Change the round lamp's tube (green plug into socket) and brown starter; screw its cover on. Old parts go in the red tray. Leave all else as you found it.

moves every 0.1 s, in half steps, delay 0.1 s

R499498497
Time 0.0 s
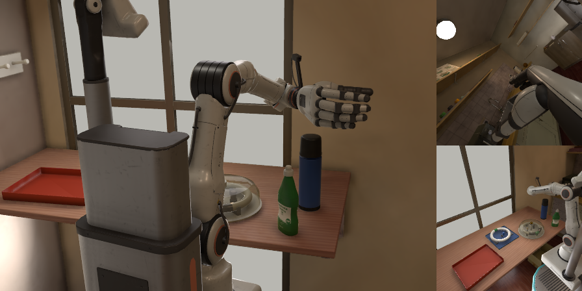C518 R593573571595498467467494406136t521485675i530648677m506649678r482650673l460647646e497555535

hold
Ri501500500m501500500r500485502l500497502
Ri503500500m502500500r501441491l502469509
Ri503500500m503500500r502417458l508424494
Rr503431425l510415454
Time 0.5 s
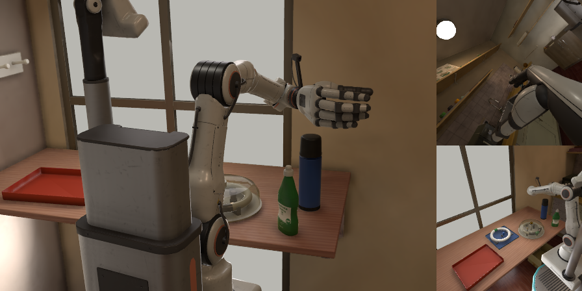C518 R593573571595498467467494406136t521485675i533648677m508649678r483587660l463607655e497555535

Rr502469436l507447436
Rr501494472l501486451
Rr501500496l500500482
Ri501498501r501501495l501502492
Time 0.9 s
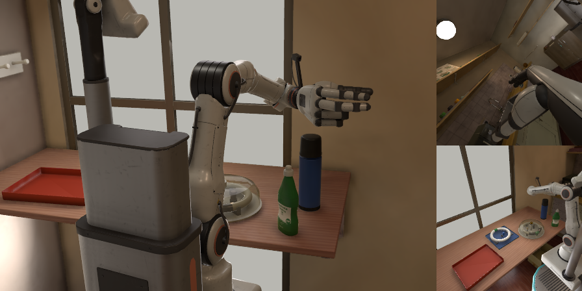C518 R593573571595498467467494406136t521484675i533648677m509649678r486556600l469554589e497555535

R494498504498498510500t500506501i501491501m500494500
R484496513495494524500t500511502i500486501m500488500
R475490518491490531500t500512501i500488500m500488500
R473484519490488535500t500512500i500490499m500488500
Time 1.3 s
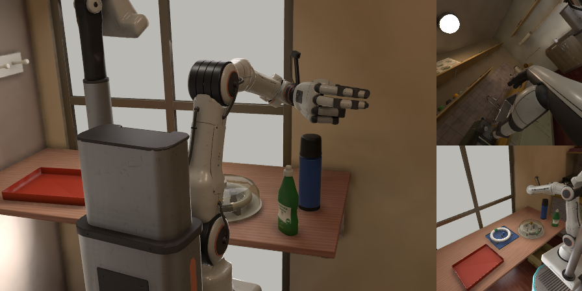C518 R590573574595511471473486405120t521495677i533634678m509638678r486557594l470556585e494554533

R473476519490486535500t500510500i500489500m500488500
R473472519490486535500t500511500i500488500m500488500
R471466518491484533500t500511500i500487500m500488500
R471462518491484533500t500510500i500488500m500488500
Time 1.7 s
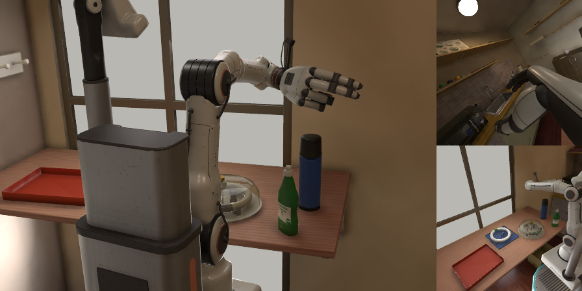C518 R584569579592534480489473404091t521509677i534619678m509623678r486557594l470556585e490553527

R470460520489482532500t500510500i500488500m500488500
R470460520490482530500t500510500i500488500m500488500
R466462520488480530500t500510500i500489500m500488500
R466464519489478528500t500510500i500495500m500489500
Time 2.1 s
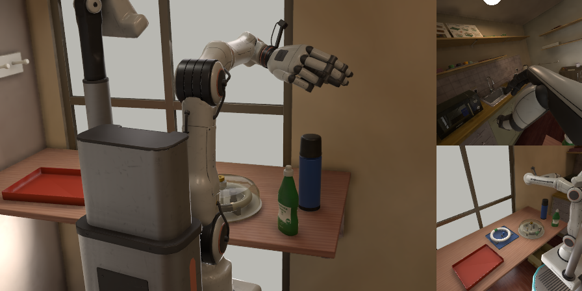C518 R577562584583554488509465407063t521521677i534604678m509607678r486557594l470556585e488552523

R464466520489478528500t500510500i500496500m500495500
R464470520489478528500t500499500m500499500
R462476519489476526500t501509498i500493499m500494498r500500498l500500498
R462484519489476526500t500503500i500499500m500498500r499500500l500500499
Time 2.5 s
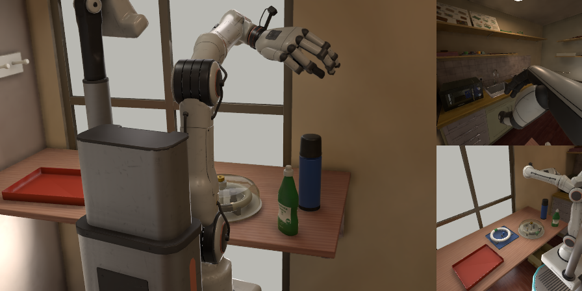C518 R568556589571570496532461414050t522528677i534599678m509601678r486557593l470556584e486552520

R460490518489474526500t500508499i500497499m500497499r499500500
R457496519487474525500t501518496i499493498m500492498r500501497l500500497
R457502515488474523500t499500500i500503500m500501500r500500501l500500501
R456510517490472524500
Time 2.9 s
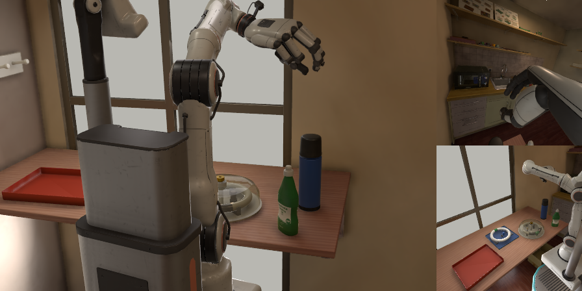C518 R558556594557582500555462426030t522543674i533594676m509594676r486557591l469556582e485551518

R455518516491470522500m500506502
R453526515489470521500t500496501
R452530512489470521500
R452536512492470520500
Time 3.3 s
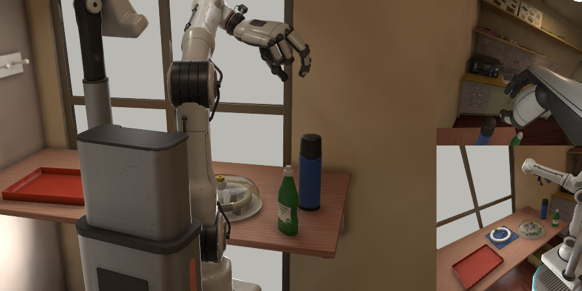C518 R547562598543590504576467444046t521533677i534600678m509600678r486557594l469556585e484551513

R450540512492470520500
R450544512490468520500
R450546510491468518500
R449548509492466518500
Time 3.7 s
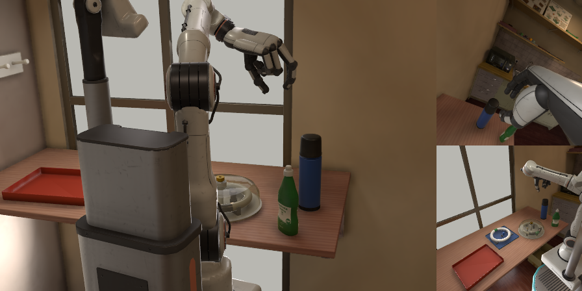C518 R535572601529596505591474466046t521532677i534600678m509600678r486557594l469556585e484551506

R447548508493466517500
R448546506491466516500
R446544506492466514500
R446542504494466515500
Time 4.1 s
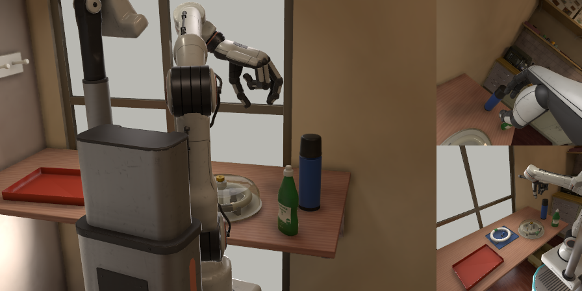C518 R523582603517598504598483492046t521532677i534600678m509600678r486557594l469556585e485552499

R445538501494466515500
R447532502495464513500
R445524501495464513500
R446518499496464514500
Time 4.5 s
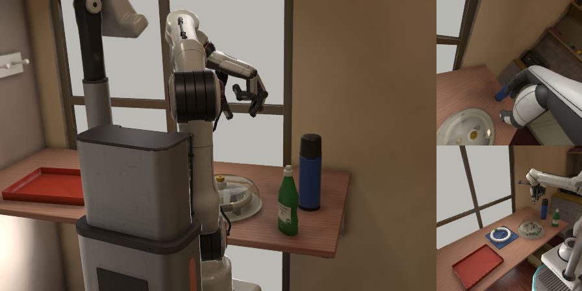C518 R510590604507600501598492519046t521532677i534600678m509600678r486557594l469556585e487553492

R444512499497464512500
R445504497498464510500
R460500497499472508500
R484498498
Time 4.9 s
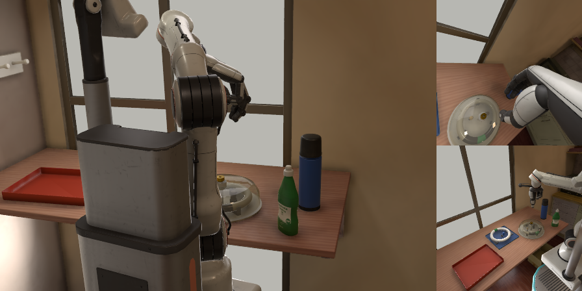C518 R498591603501600500590499544046t521532677i534600678m509600678r486557594l469556585e489555487

hold
hold
hold
R502500501500500500500
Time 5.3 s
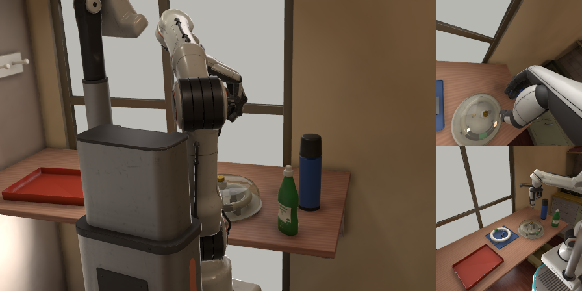C518 R498591603500600500590500544046t521532677i534600678m509600678r486557594l469556585e489555486

R503500499
R503498499
hold
hold
R501504498500502500500
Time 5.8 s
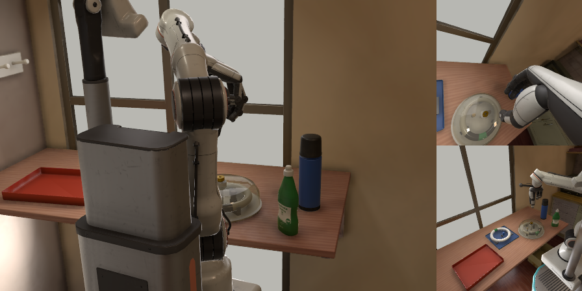C518 R498591603500600500590500544046t521532677i534600678m509600678r486557594l469556585e489555486

R500520500500514500500
R500538500500526500500
R497548501500532500500
R497550501500532500500
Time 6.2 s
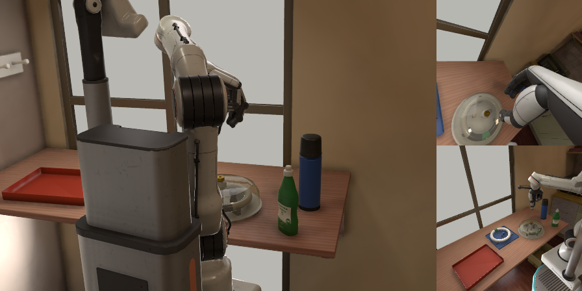C518 R498598603500600500596500529046t521532677i534600678m509600678r486557594l469556585e489554489

R497548501499532497500
R497548501498532499500
R497548501500532500500
R498548499500532500500
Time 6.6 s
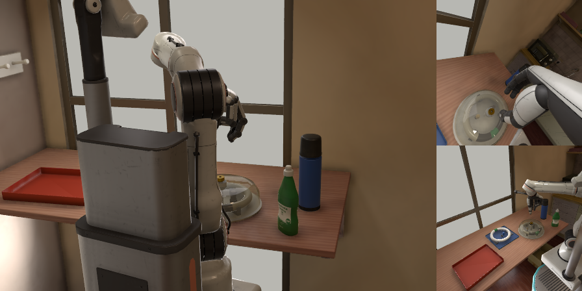C518 R497609604500600501600500505046t521532677i534600678m509600678r486557594l469556585e488553496

R498548499498532499500
R497546501498532499500
R497544501500530500500
R498540499500526500500
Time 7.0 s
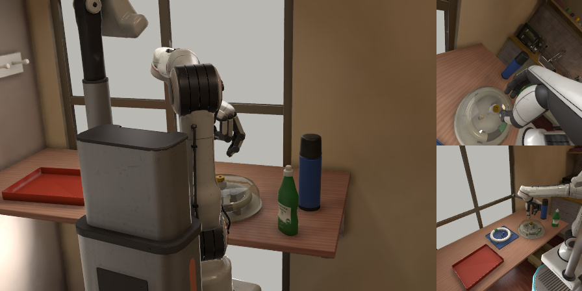C518 R496619604501600500598499481046t521532677i534600678m509600678r486557594l469556585e486551505

R500524500499514502500
R500506500499504502500
hold
hold
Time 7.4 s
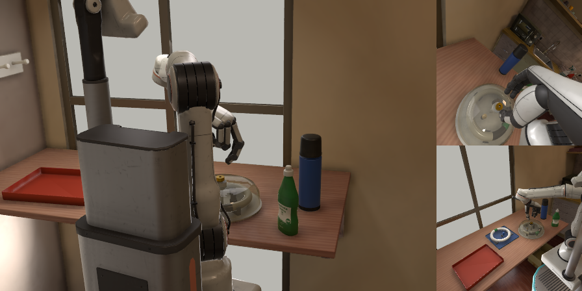C518 R496623604500600500597500474046t521532677i534600678m509600678r486557594l469556585e485551507

R503518497500514500500
R505538498500530500500
R505548498500538500500
R505544498500536500500
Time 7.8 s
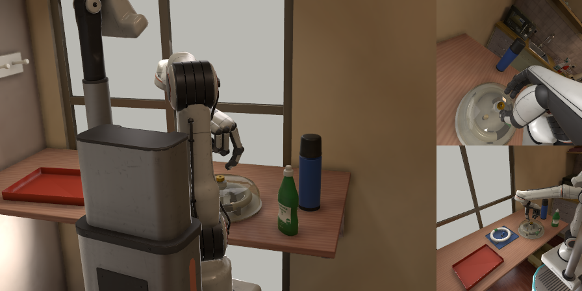C518 R497629604500600500590500457046t521532677i534600678m509600678r486557594l469556585e484551513

R505538498500530500500
R503530497500524500500
R502516496500514500500
R501504498
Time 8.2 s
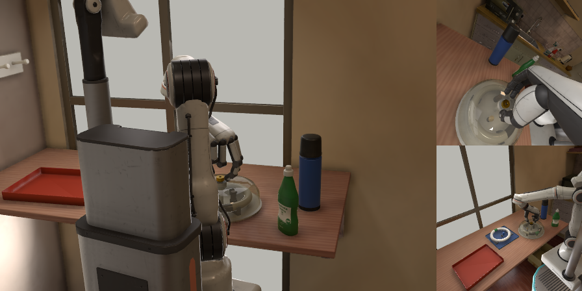C518 R497636604500600500581500442046t521532677i534600678m509600678r486557594l469556585e483552519

hold
hold
hold
R503504499
R503508499
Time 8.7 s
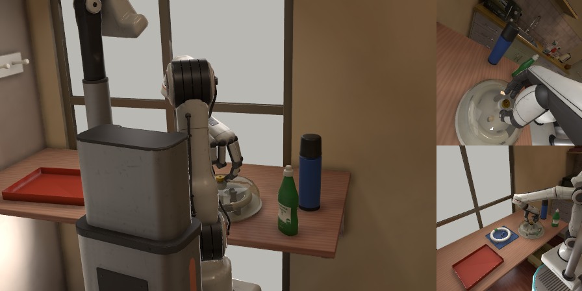C518 R497636604500600500581500442046t521532677i534600678m509600678r486557594l469556585e483552519

R501510498
R499510497
R501512498
R501512498
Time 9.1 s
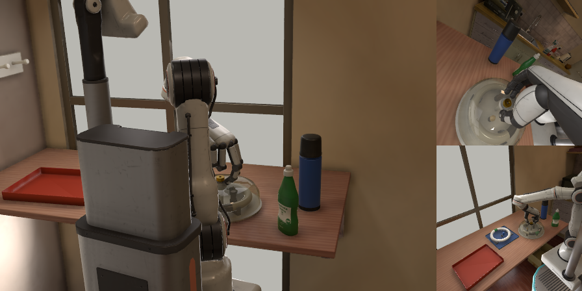C518 R497639604500600500581500442046t521532677i534600678m509600678r486557594l469556585e483552520

R501510498
R501510498
R501498498
hold
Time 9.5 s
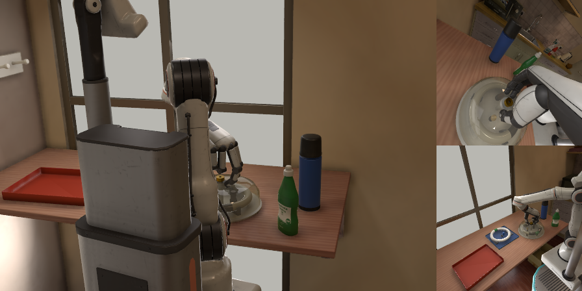C518 R497640604500600501581501442046t521533677i534600678m509600678r486557594l469556585e483552520

hold
hold
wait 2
R502492501
R502484501t500501500
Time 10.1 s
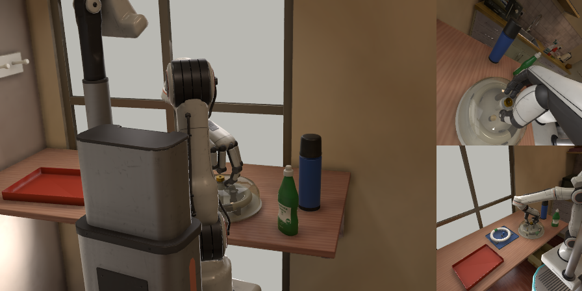C518 R497640604500600500581500442046t521532677i534600678m509600678r486557594l469556585e483552520

hold
R501496498
hold
hold
Rt500505500i500496500m500495500
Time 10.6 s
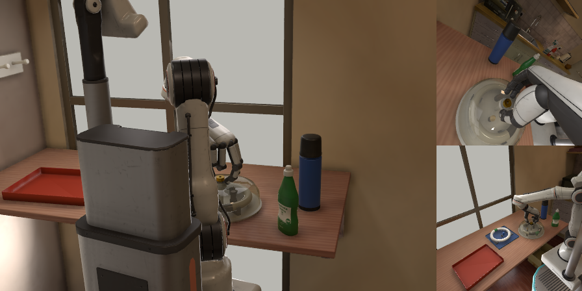C518 R497638604500600500581500442046t521533677i534600678m509600678r486557594l469556585e483552520

hold
Rt500505500m500495500
Rt500504500i500497500m500495500
Rt500504500i500497500m500495500
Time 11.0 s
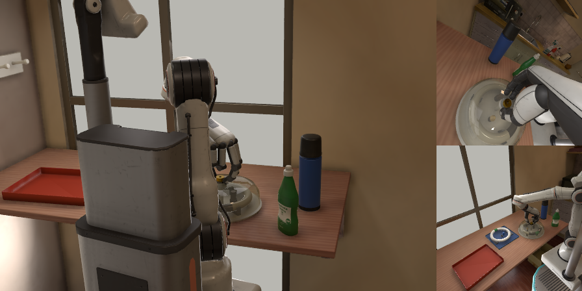C518 R497638604500600500581500442034t521539677i534596678m509594678r486557594l469556585e483552520

Rt500504500i500497500m500495500
Rt500504500i500497500m500495500
Rt500504500i500497500m500495500
Rt500504500i500497500m500495500
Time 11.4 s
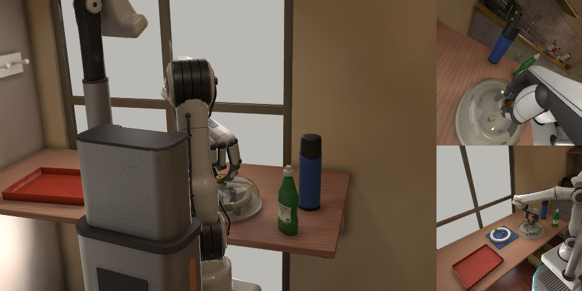C518 R497638604500600500581500442025t522544677i534592678m509588678r486557594l469556585e483552520

Rt500501500i500496501m500500499
Rt500499500
Ri500495500
Ri500493500
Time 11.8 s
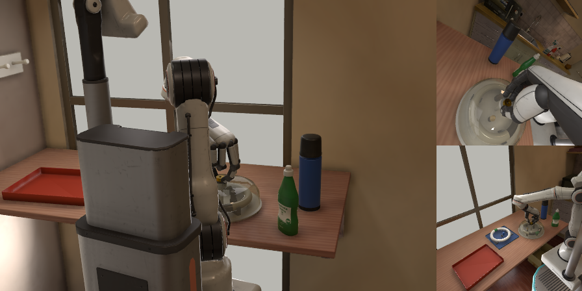C518 R497638604500600500581500442023t522544677i534587678m509588677r486557594l469556585e483552520

Ri500494500
Ri500494500
Rt500501499i500498499m500501500
Rt500506498i499496498m500499499r500500499l501500499
Rt500509498i499496498m500497499r500500496l501501496
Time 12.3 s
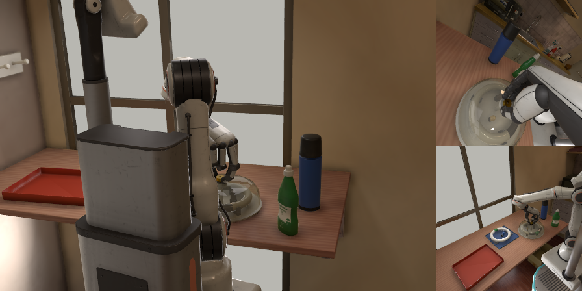C518 R497638604500600500581500442019t522545676i534582678m509588677r486557594l469556585e483552520

R501498498
Ri499495499r500500496l501501496
Rt501508498m500498499r500500496l501501497
Rt501510497i499494498m500497499r500500496l501501497
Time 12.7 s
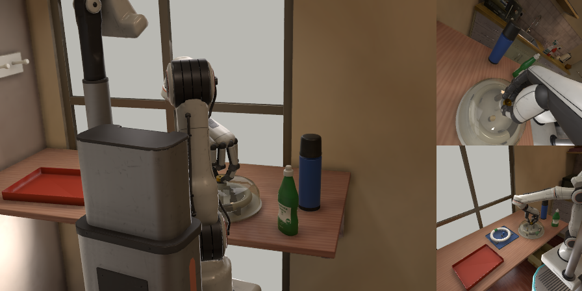C518 R497638604500600500581500442017t522546676i534581678m509587677r486557589l470557579e483552520

Rt501511497i499493498m500496499r500501496l500501497
R501498498500480500500t501512497r500501496l500501497
R501498498500442500500t501513496i498493497m500495498r500501496l500501497
R501498498500416500500t500511497i499495498m500496499r500501496l500501497
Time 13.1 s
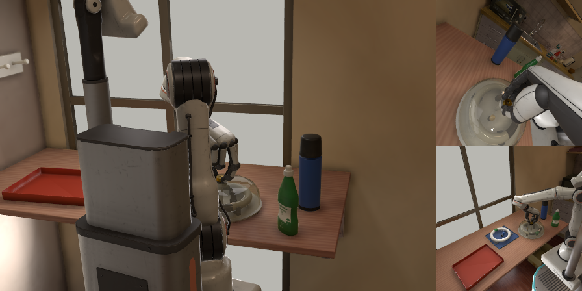C518 R497638604500600500591500459015t523547676i534580678m509585677r486558584l469558575e484551514

R501500498500408500500t499513496i498493497m500496498l500501497
R500500496502408501500t499515496r499502498
R500500496501406503500t499516496m500495498r499502498
R502500496501406503500t499516495
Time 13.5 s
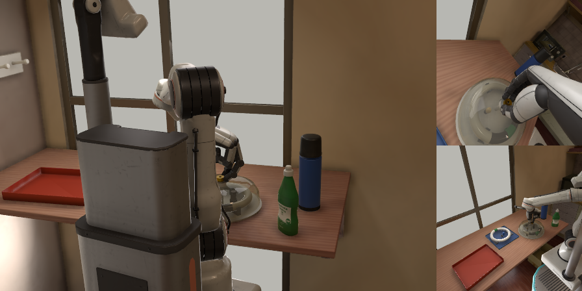C518 R496638604500600499596500527015t523547676i533581678m509585676r486560580l469560573e489553492

R502500496502424501500i499492497r500502499
R502500494504462500500
R503500497503490499500
hold
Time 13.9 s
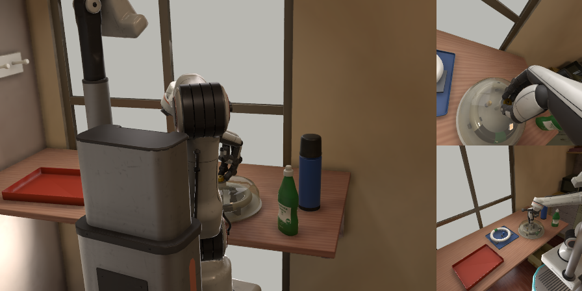C518 R496638604500600500581500558014t523548676i534580677m509586677r486561580l469560572e490557480

hold
R503500499500500500500
hold
hold
R503500499
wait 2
Rt498515495i498494498
hold
Rt498514496
R503500499t499507498i500497499m500497499
Rt501500500i501500500m500499500
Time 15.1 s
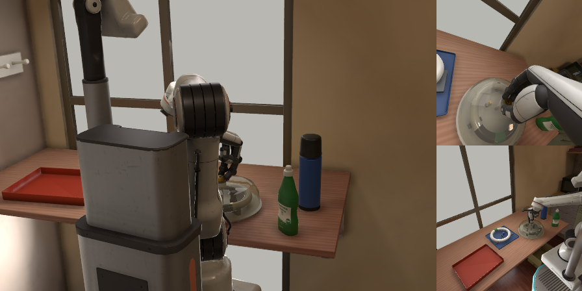C518 R496638604501600500581499558014t522547676i534580678m509586677r486561580l469560572e490557480

Rt500499500i500501500m500501500
Rt500499500i500502500m500502500
R500500500t500498500i500502500m500503500r501500500l499500500
Rt500497500i500503500m500504500
Rt499491500i501515500m500511500r500500504l499500503
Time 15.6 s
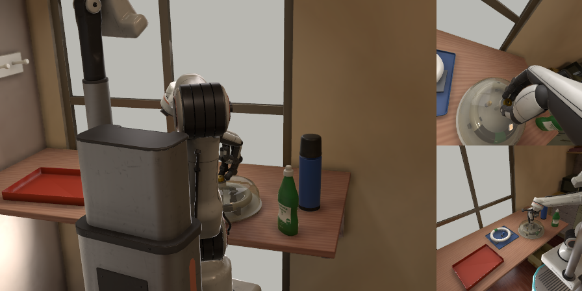C518 R496638604501600500581500558021t523544676i534583678m509589677r487561580l468560572e490557480

Ri499514500m500510501r499499506l502497507
Rm500505501r499498505l503495506
Rr500497508l502498506
R503500499r500498506l500501504
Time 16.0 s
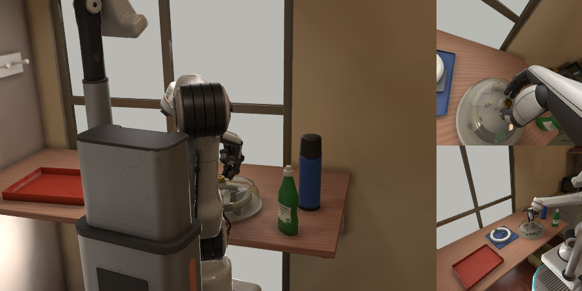C518 R496638604501600500581500558040t522536676i533597678m509598678r486559587l470555580e490557480

R503500497501504503500r500500503l500501504
R503500497502514501500r500500503
R503498499502526501500
R502498501500534500500l501499501
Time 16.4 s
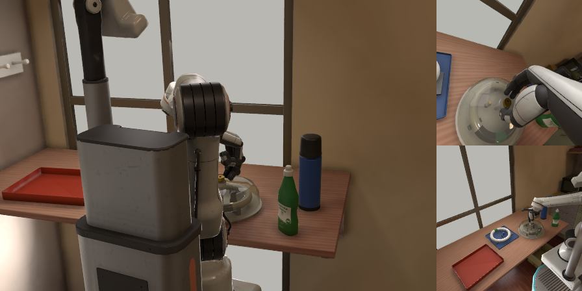C518 R496638604500600501587500549040t522536676i533597678m509597678r486558592l469556583e490556482

R502498501498538499500r500499501l501499501
R500496500498538499500
R500494500500536500500
R500492500500536500500
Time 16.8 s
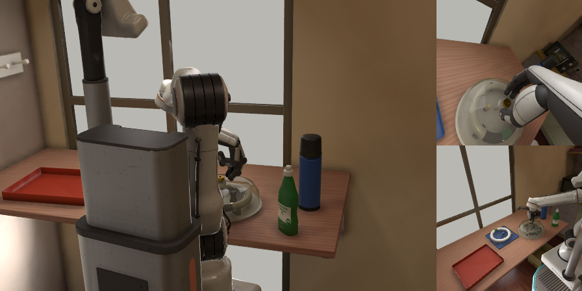C518 R496637604500600501597500523040t522536676i533597678m509597678r486557593l470555584e489554491

R500492500498536499500
R500492500498536499500
R500490500498536499500
R502488501498538499500
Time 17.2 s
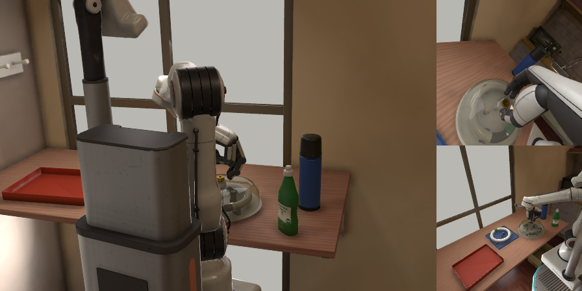C518 R496635604500600501600500496040t522536676i533597678m509597678r486557593l470555584e487552501

R502488501498538499500
R502490501500536500500
R500490500500536500500
R501492498498526499500
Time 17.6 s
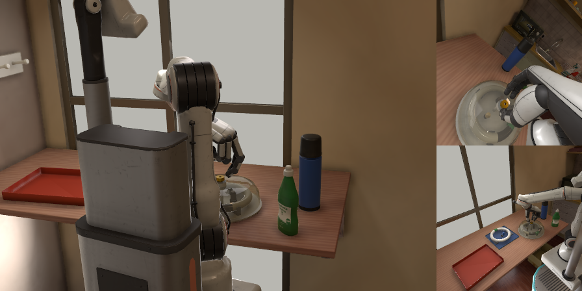C518 R496633604500600501595500468040t522536676i533597678m509597678r486557593l470555584e485551509

R501496498498512499500
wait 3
R503500499
R504500500 B500501500
R505500498 B499502500
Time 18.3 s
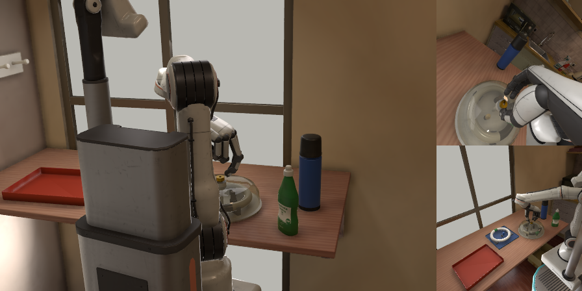C518 R496632604501600500593500463040t522536676i533597678m509597678r486557593l470555584e484551512

R507500499 B499503500
R507498499 B499503500
R509498499 B498504500
R512498498 B498505500
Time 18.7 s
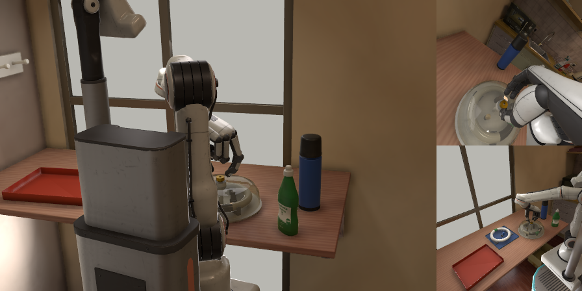C518 R497632604501600500593500463040t522536676i533597678m509597678r486557593l470555584e483551511

R512500496 B498506500
R514500497 B498506500
R516498498 B497507500
R519498497 B497508500
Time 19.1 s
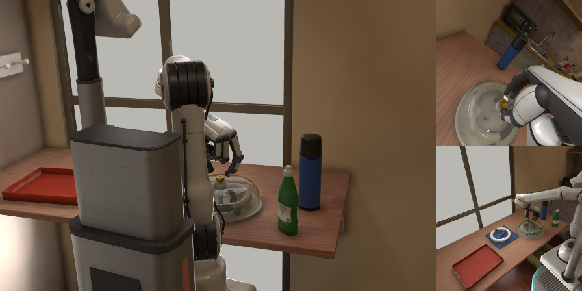C518 R497632604501600500593500463040t522536676i533597678m509597678r486557593l470555584e480551511

R519498497 B496509500
R520500498 B496509500
R520500498500500500500 B496510500
R522500498 B496510500
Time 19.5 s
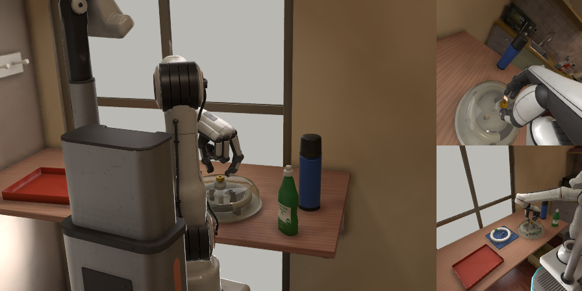C518 R497632604500600500593500463040t522536676i533597678m509597678r486557593l470555584e476551510

R525498497 B496511500
R526498495 B496512500
R526500495 B495513500
R528500496 B495513500
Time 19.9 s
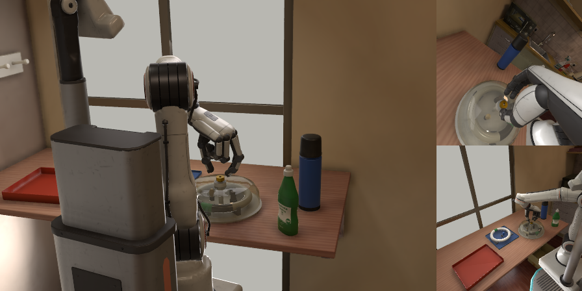C518 R497632604500600500593500463040t522536676i533597678m509597678r486557593l470555584e470551510

R529500497 B495513500
R531498498 B495513500
R529498497 B494514500
R530498495 B494515500
